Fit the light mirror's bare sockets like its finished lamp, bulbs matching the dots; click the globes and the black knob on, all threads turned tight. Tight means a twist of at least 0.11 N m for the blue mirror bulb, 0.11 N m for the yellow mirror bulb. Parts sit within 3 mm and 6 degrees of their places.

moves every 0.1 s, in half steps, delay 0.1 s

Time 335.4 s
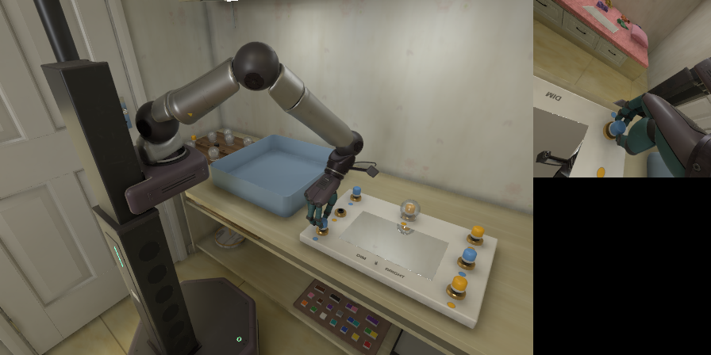C530 R537636416500600500421500439015t509531623i524562625m505560624r490543556l478541551e496526412

Rt517521493i497486495
Rt513515496i498490497m500496499
Rt505505499i499496499m500499500
R500498496t500499500i500501500m500501500
Rt500497500i500503500m500504500
R499496497500496500500t501495500i500505500m500505500
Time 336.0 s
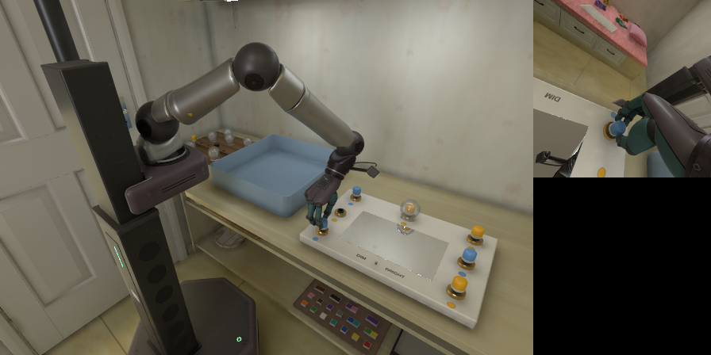C530 R537636416500600500420500440018t507529623i525563625m505561624r490543556l478541551e496526412

R499496497500476500500t505491501i500509500m501510501r500498503l500500503
R498496499500454500500t507492501i499507500r500497504l500499503
R497498501500438500500t505496501r500499505l501498506
R496494503500434500500t502500500r500499503l500499504
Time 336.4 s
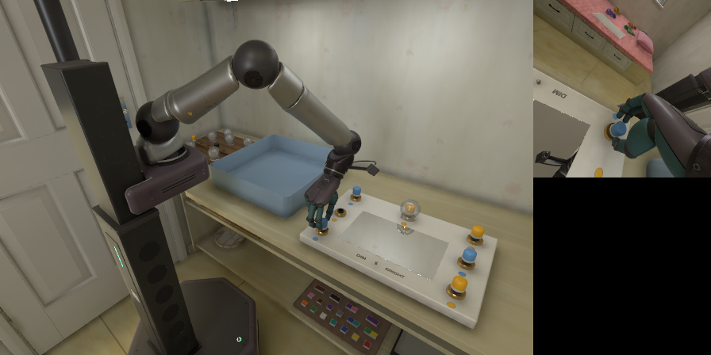C530 R537636415500600500433500426036t514520624i524572625m506572625r490541560l478540555e495524413

R496474503500448500500t501501500l500500503
R494452506499468497500r500500502l500500502
R478436527499474497500r500500502
R460432551500470500500r500500502
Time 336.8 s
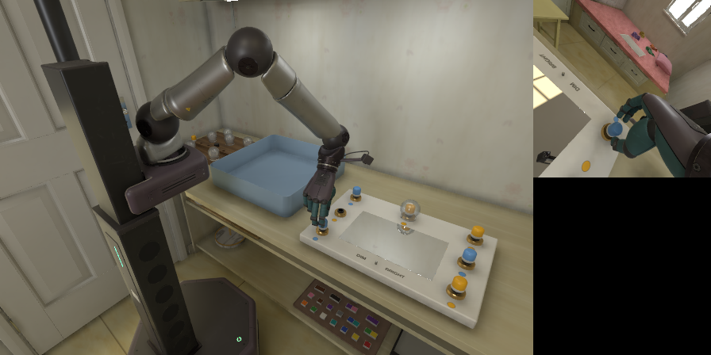C530 R536630416500600500453500412036t515521624i524572625m506572625r490540563l478540558e491517414

R443444578500462500500r500500502l501500501
R430460594500454500500r500500502
R421476605500450500500r500500502e473452540
R418484608500448500500l500499501
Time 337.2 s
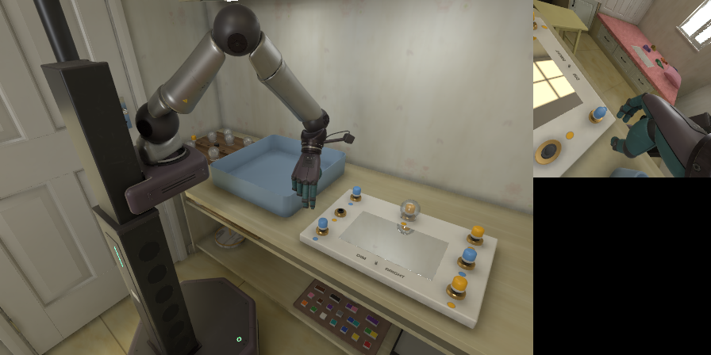C530 R527623430500600500474500403036t515521624i524572625m506572625r490540565l479540559e485507420

R419492610500448500500
R419496610500448500500
R419498610500446500500
R417498609500446500500
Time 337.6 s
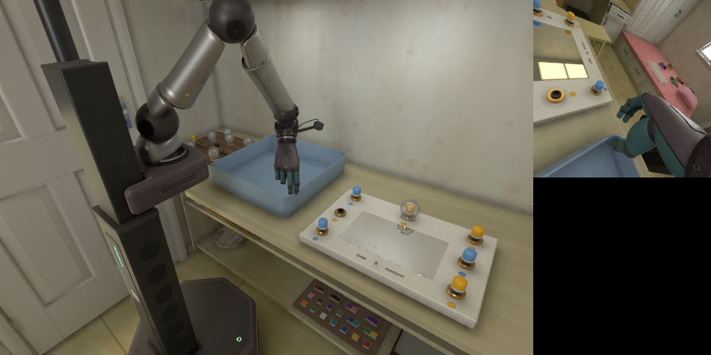C530 R514622448500600500503500400036t515521624i524572625m506572625r490540566l479539560e483502428

R418498608502448501500e500492557
R418498608502448501500e504498559
R419498609502448501500
R419500610500446500500
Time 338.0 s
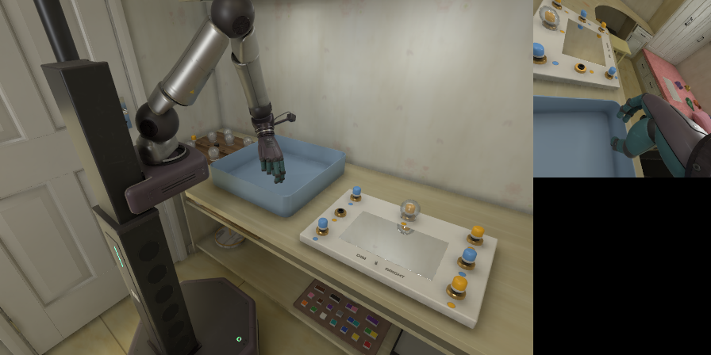C530 R503622463500600500529500404036t515521624i524572625m506572625r490540566l479539560e483501435

R419500610500446500500
R418500608500446500500
R418498608500448500500e504516584
R418498608500448500500e503520586
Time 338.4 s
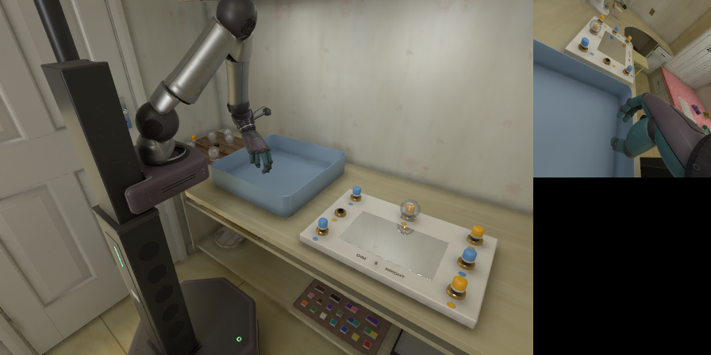C530 R489622483500600500558500419036t515521624i524572625m506572625r490540566l479539560e485502451

R419498609502448501500
R419500609502446501500
R419500609502446501500
R417500609500446500500
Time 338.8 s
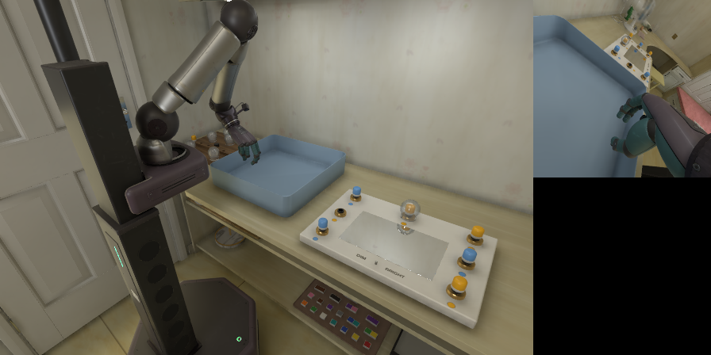C530 R476622501500600500580500439036t515521624i524572625m506572625r490540566l479539560e484505466

R418498608500448500500
R418498608500448500500e478528589
R419498609502448501500e477530583
R419500609502446501500e472530580
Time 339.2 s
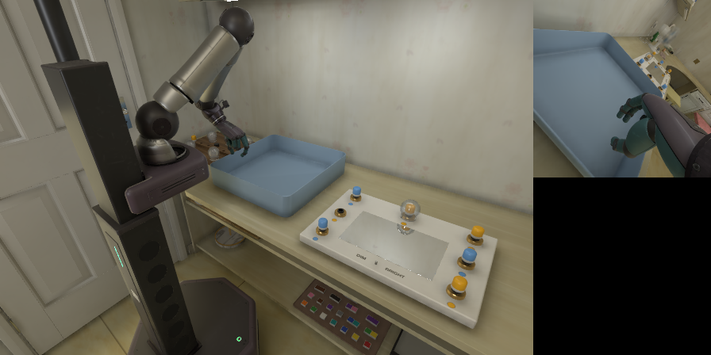C530 R463622519500600500594500465036t515521624i524572625m506572625r490540566l479539560e480510481

R419500609502446501500e467528576
R419500609500446500500e462528573
R419498609500448500500e462528568
R420498607500448500500
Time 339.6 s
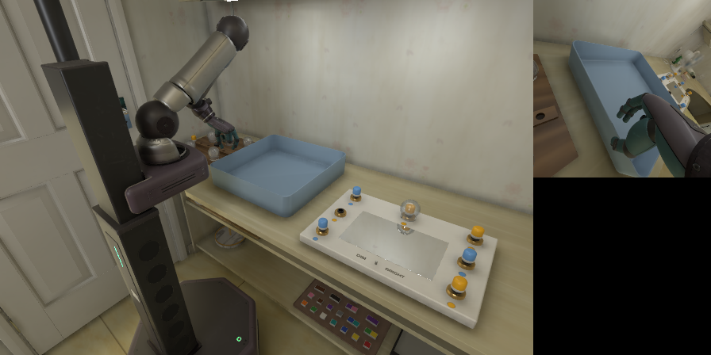C530 R452622534500600500600500490036t515521624i524572625m506572625r490540566l479539560e476513490

R420498607502448501500
R420498607502446501500
R420498607503446499500
R420498607503446499500
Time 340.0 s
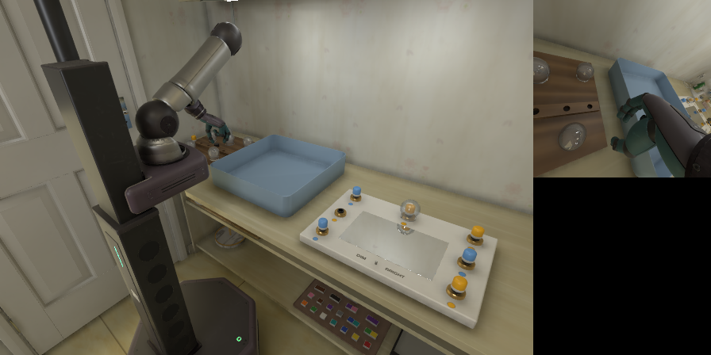C530 R440622552500600499598500519036t515521624i524572625m506572625r490540566l479539560e470517500

R420498607502446501500
R420498607502448501500e463534546
R420498607502448501500e464538544
R419498609502448501500e462538543
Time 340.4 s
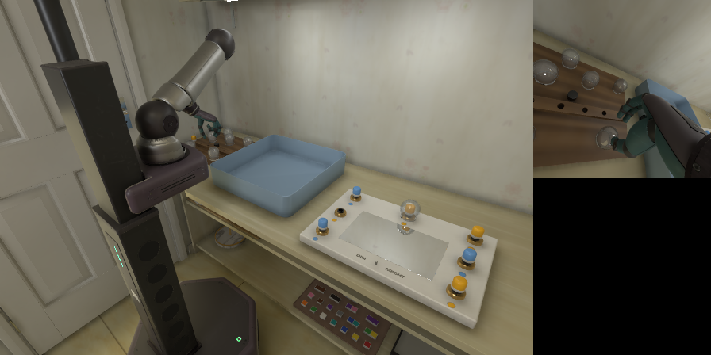C530 R425622572500600499587500550036t515521624i524572625m506572625r490540566l479539560e462523510

R420498607502446501500e462538541
R420498607502446501500e460540540
R422498608503446499500e458544539
R422500608502446501500
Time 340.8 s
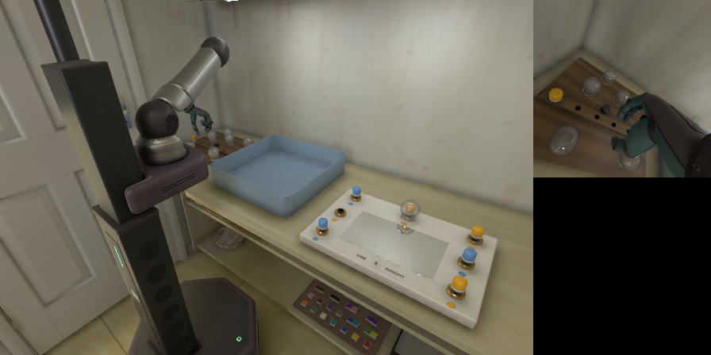C530 R414622587500600499571501571036t515521624i524572625m506572625r490540566l479539560e457527514

R422504608502446501500
R423512606502448501500
R425526603502448501500
R432542595502450501500
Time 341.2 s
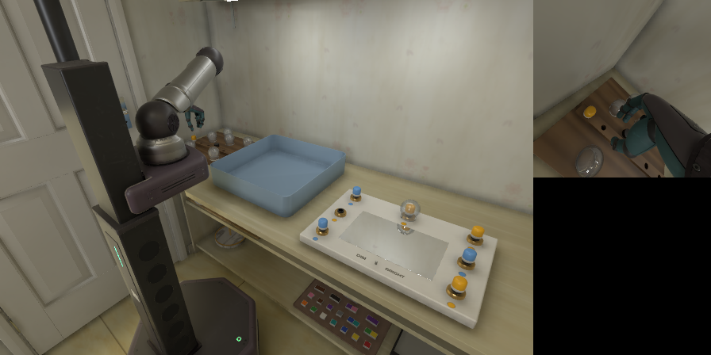C530 R402623605500600499547501588036t515521624i524572625m506572625r490540566l479539560e450535521

R447554571502458501500
R467556543502470501500
R484542521
hold
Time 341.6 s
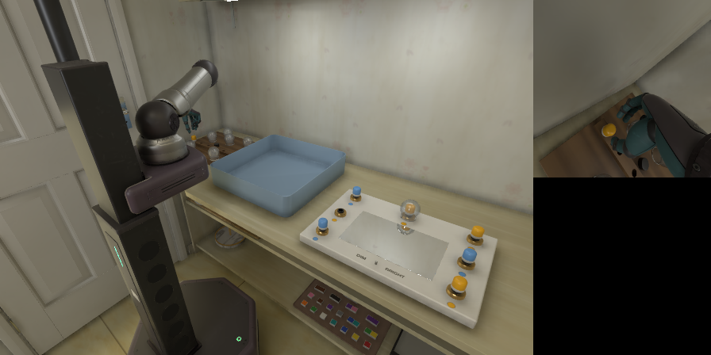C530 R393632616500600499527501596036t515521624i524572625m506572625r490540566l479539560e443546526

R499508502
hold
hold
hold
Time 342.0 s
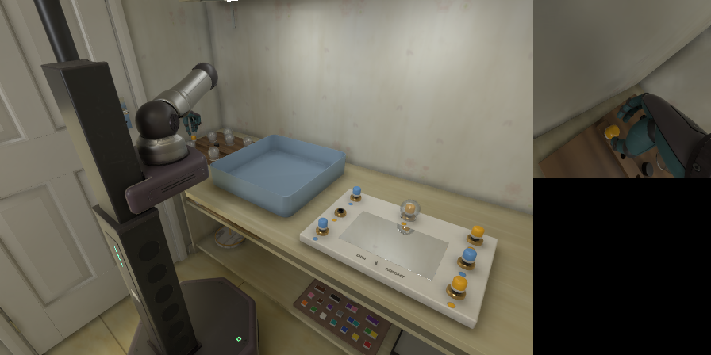C530 R393634617500600499525501597036t515521624i524572625m506572625r490540566l479539560e442549526

hold
hold
R502498496
R503496495
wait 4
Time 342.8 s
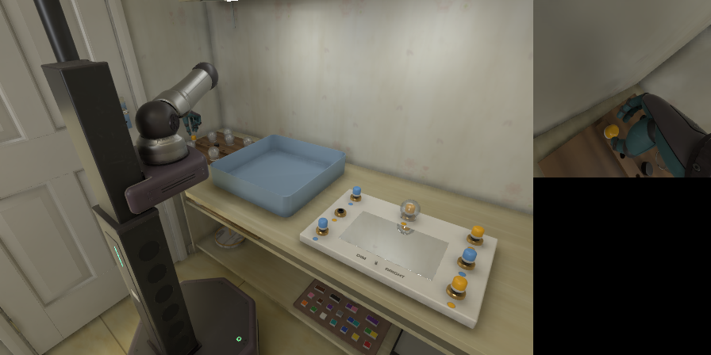C530 R393633617500600499525501597036t515521624i524572625m506572625r490540566l479539560e443548526

R501518498
R501536498503500499500
R501546498
R501540498
R500526496
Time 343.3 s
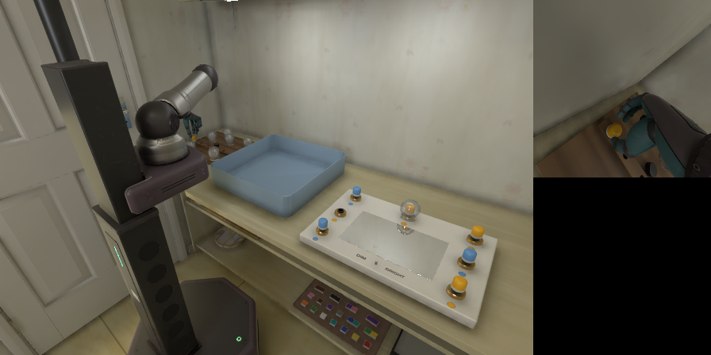C530 R394639617500600500525500597036t515521624i524572625m506572625r490540566l479539560e442552527

hold
hold
R499500497
hold
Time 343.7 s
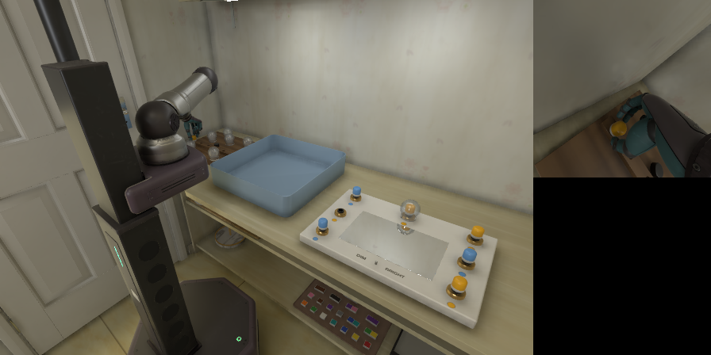C530 R394641617500600501525499597036t515521624i524572625m506572625r490540566l479539560e441553527

hold
Rt500505500i500495500m500495500
hold
Rt500505500i500495500m500495500
Rt500504500i500495500m500495500
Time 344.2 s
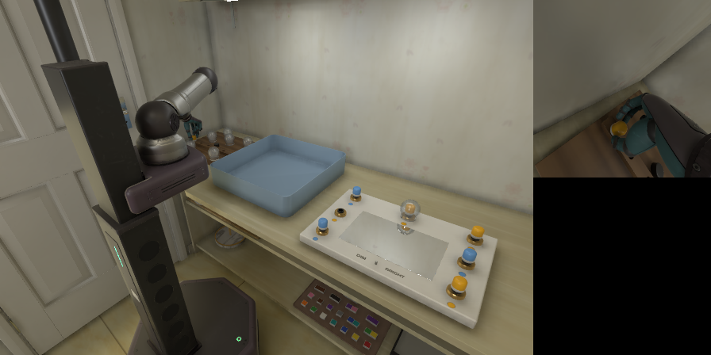C530 R394642617500600501525499597028t515525624i524569625m506568625r490540566l479539560e441553527

Rt500504500i500495500m500495500
Rt500504500i500495500m500495500
Rt500499500i500495500m500501500
Rt500501500i500499500m500499500
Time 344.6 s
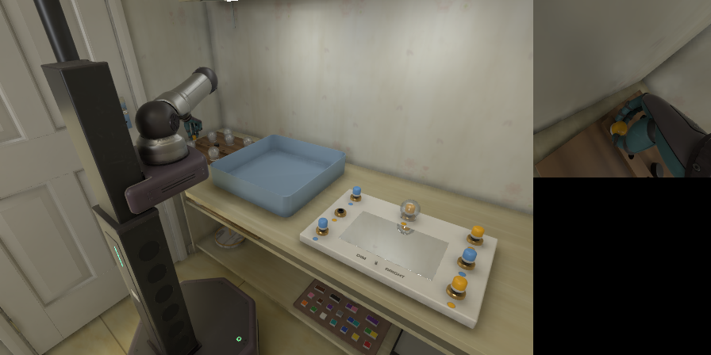C530 R394642617500600501525499597021t515528625i524563626m506564626r490540566l479539560e441553527

R501498498t501510498i499497499m500495498r500500499l500501499
Rt502519495i499494498m500491497r500500497l501500497
Rl501500497
Ri499492498m500491497r500500497l501500497e488488500
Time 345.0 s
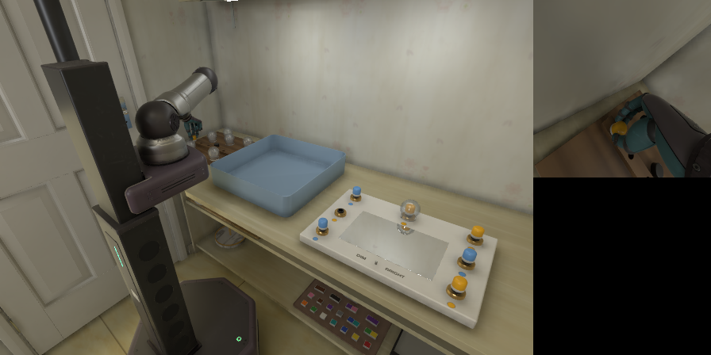C530 R394642617500600501525499597019t515529625i524562626m506563626r490540565l479539559e441553527

Ri499492497r500500497l501500497e474472502
R499498497t501517495r500500497e459456500
Ri498492497r500500497l500500498e451450498
Rt501518494m499490496r500500497l500500498e445450497
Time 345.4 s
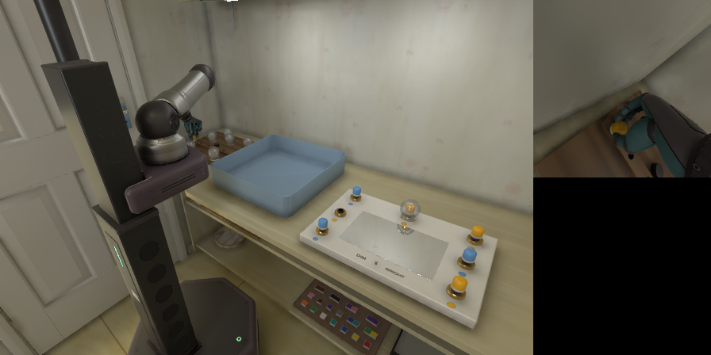C530 R394642617500600501525499597018t516529625i524561625m507563626r491540561l480539555e438549527

Rl500500498e442456498
Rt501519494r499501498l500501498e441460495
R501496498i499491497
R501494498l500501499
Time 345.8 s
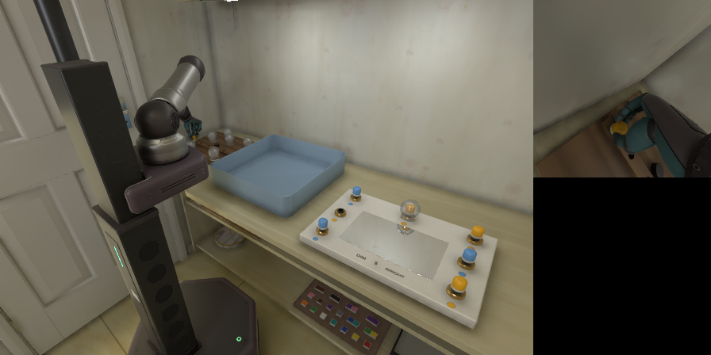C530 R393642617500600501525499597018t515529624i523562625m506563625r490540558l479539552e430541527

R501488498t501520494r500501499l500501499
R502476496
R502462496
R502452496t501521493i498490497m500489495r500502499l500501500
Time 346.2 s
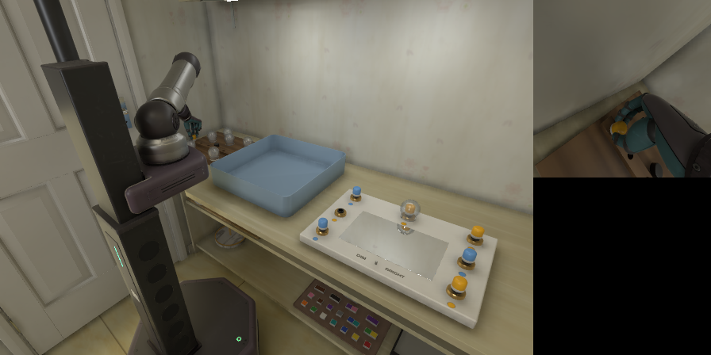C530 R394640617500600501525499597018t515530624i524561625m506563626r490541557l478541551e427537526

R509434489500496500500
R517412477500490500500t501522493
R536400456500484500500
R557404433500480500500
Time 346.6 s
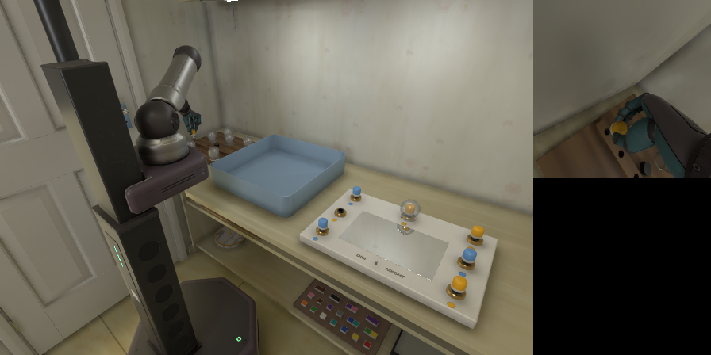C530 R395631616500600501523499597017t515530624i524561625m506563625r490543556l478542551e430532524

R576422412499478502500
R588444398498478499500e579406423
R595464390498478499500e573414417
R600482386498476499500e567424416
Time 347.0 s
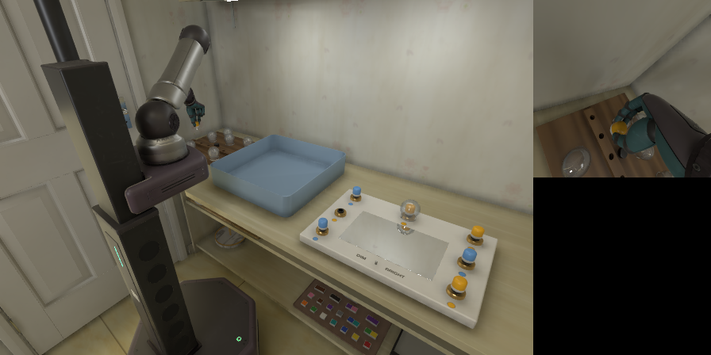C530 R407617602500600501511499599017t515530624i524561625m506563625r490543556l478542551e445512510

R601492382499476502500
R601496382499478502500
R601498382499478502500
R601500382498478499500
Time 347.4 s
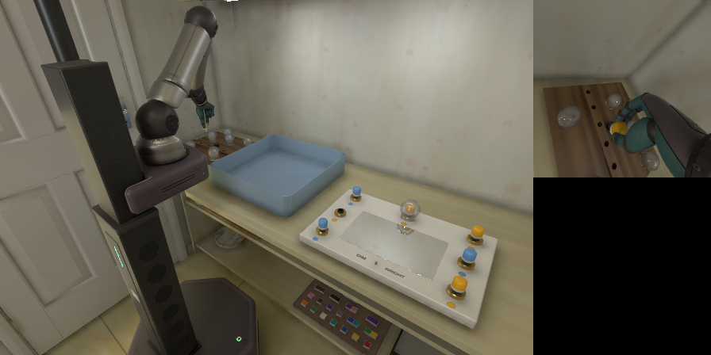C530 R421615587500600501499499600017t515530624i524561625m506563625r490543556l478542551e452504499

R597502387498478499500
R588502395500480500500e495454438
R582502401500480500500e473454449
R585500401500480500500e477458451
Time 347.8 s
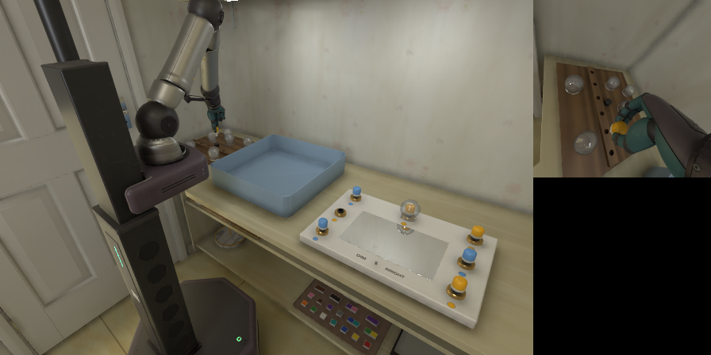C530 R437616569500600500487500599017t515530624i524561625m506563625r490543556l478542551e458497486

R592500391499480502500e498468446
R598502385499478502500e510476444
R600500381497478501500
R600500381498476499500
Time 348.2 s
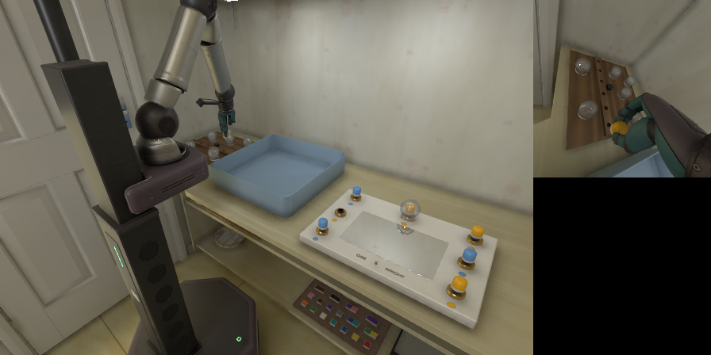C530 R453616551500600501475499597017t515530624i524561625m506563625r490543556l478542551e457490475

R600500381498478499500
R601500384500478500500
R601500384499478502500
R601500384499476502500
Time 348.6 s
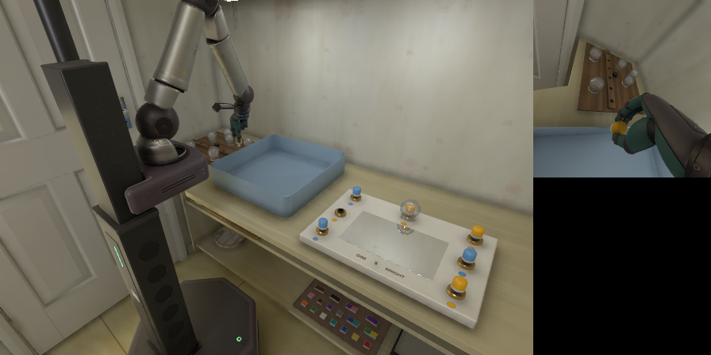C530 R467616535500600501464499593017t515530624i524561625m506563625r490543556l478542551e460489469

R601500384497476501500e533506470
R601500384498476499500e533510473
R601500384498478499500e537514475
R601500384500478500500e541518472
